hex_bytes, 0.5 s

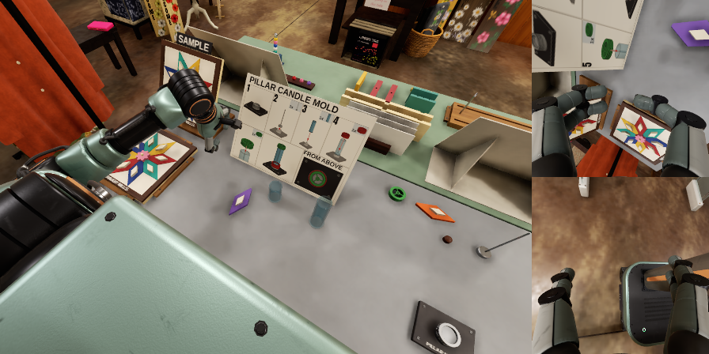R 184 922 -375, -45 78 -43, -84 -21 50, 126, tips 0 -75 146, 12 74 147, -12 74 147. L -132 507 504, 6 91 42, -28 42 -86, 32, tips 0 25 130, 12 -24 131, -12 -24 131. Base. Head 32 55. Camera 1553, 0 82 57, 100 0 0

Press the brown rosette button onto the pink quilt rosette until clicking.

7F67EC7FC8008008000008008008008008008008008008008207F67FE800800800BDD8008008008008008008008008008363BE558800800
